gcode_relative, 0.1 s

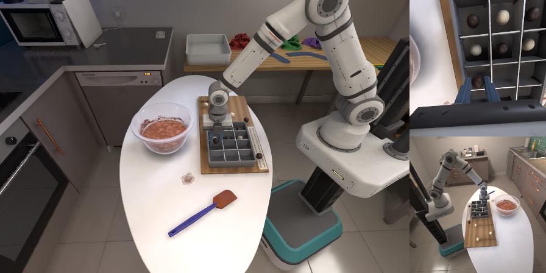R 502 -229 82, 0 0 -100, -92 40 0, 25. Base. Camera 818 307 688, -32 -65 -69, -90 44 1

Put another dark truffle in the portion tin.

G91 G1 X0.0 Y0.0 Z0.0 A0.0 B0.0 C0.0 S24.8
